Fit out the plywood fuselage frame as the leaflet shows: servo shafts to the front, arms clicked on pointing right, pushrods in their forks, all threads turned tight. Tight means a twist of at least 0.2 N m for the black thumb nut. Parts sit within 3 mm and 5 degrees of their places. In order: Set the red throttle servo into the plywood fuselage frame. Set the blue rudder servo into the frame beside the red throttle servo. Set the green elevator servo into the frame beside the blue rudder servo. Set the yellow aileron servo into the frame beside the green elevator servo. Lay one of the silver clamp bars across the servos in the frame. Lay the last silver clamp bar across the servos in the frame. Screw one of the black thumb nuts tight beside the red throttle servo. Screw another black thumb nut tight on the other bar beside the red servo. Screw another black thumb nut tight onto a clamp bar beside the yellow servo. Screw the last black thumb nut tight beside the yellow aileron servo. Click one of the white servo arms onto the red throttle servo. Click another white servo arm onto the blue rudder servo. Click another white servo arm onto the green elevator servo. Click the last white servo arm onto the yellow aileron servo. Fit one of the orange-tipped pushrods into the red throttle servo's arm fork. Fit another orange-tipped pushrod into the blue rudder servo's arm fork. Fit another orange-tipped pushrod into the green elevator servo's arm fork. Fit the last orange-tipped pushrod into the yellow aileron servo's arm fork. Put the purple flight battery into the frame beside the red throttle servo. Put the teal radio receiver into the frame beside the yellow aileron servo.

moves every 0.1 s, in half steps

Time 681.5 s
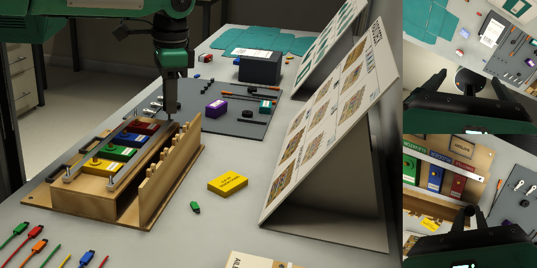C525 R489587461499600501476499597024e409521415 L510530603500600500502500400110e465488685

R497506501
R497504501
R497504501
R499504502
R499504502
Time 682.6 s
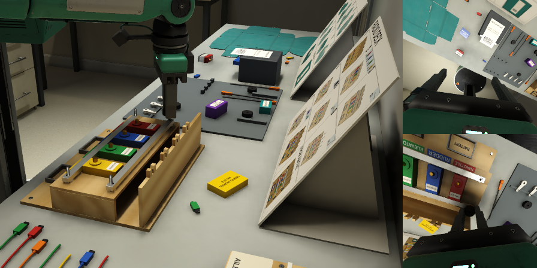C525 R488589461499600501476499597024e409521415 L510530603500600500502500400110e465488685

R499506502
R497508501
R497506501498508499500
R497502501498548499500e503492502
R497500501500592500500
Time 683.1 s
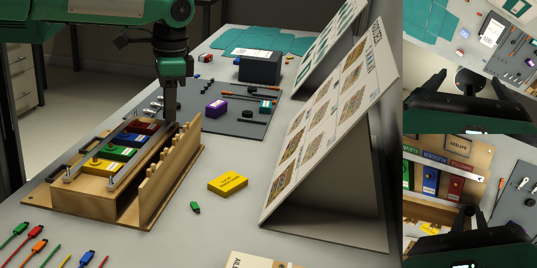C525 R489591461500600501489499599024e409521415 L510530604500600500502500400110e464488685

R497500501500616500500
R497500501500622500500
R497500501500622500500
R497500501500622500500e506494501
R496500502500622500500
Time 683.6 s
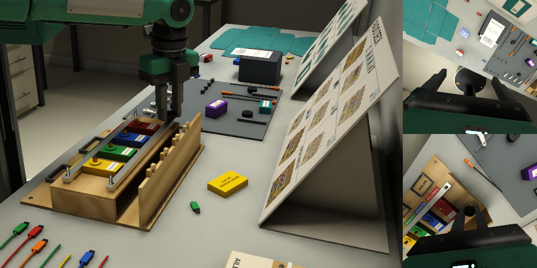C525 R489591460500600500582500557024e409521415 L510530603500600500501500400110e465488684

R496500502500622500500
R496500502500620500500
R496500502500622500500e506498501
R496500502500622500500
R496500502500622500500
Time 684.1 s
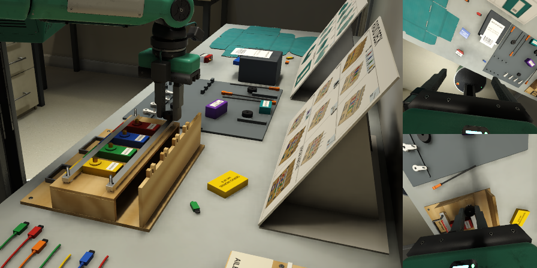C525 R488591460500600499588500452024e409521415 L510530603500600500502500400110e465487685

R498500503500620500500e506496501
R498498503501620498500
R498498503501622498500
R499498502500620500500
R499498502500620500500e503494502
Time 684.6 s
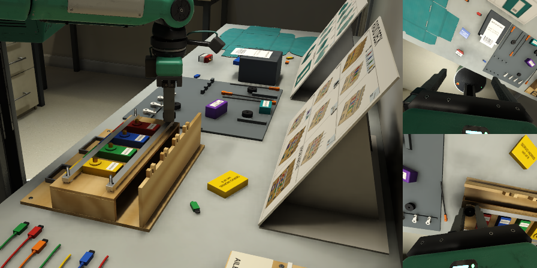C525 R488591461499600500498500400024e409521415 L510530603500600500502500400110e465487685

R499498502501622498500
R499498502501622498500
R499498502501620498500
R499498502501620498500e506496501
R499498502501622498500
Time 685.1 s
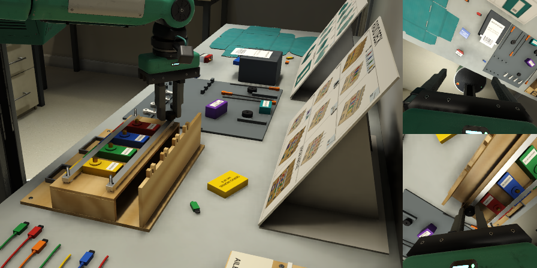C525 R488591461499600500410499456024e409521415 L510530603500600500501500400110e465488684

R499498502501622498500
R499498502501622498500
R499498502501620498500e503496502
R497498501500606500510
R497498501500524500508
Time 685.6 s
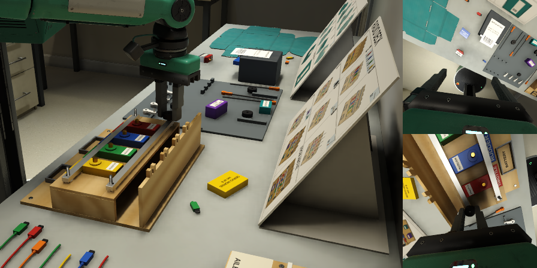C525 R488591461499600500418499557026e410521415 L510530603500600500502500400110e465488685

R497498501500436500500
R497498501501390498500
R499498502501380498500e502492501
R499496502498378499500
R499496502498378499500
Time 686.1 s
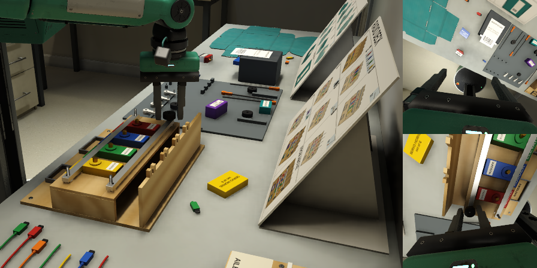C525 R489591461500600500403500476032e409520415 L510530603500600500501500400110e465488685

R496498502500378500500
R497498501500380500500
R499496502498380499500
R499498502498380499500e508496503
R499498502500380500500
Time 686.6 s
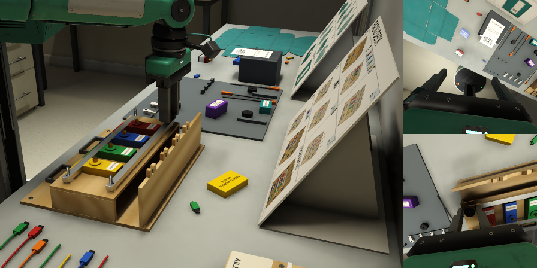C525 R488591461499600500477499403032e409521415 L510530603500600500501500400110e465488685

R499498502500380500500
R499498502500380500500e502494501
R496498502500378500500
R499496502500378500500
R497496501500380500500
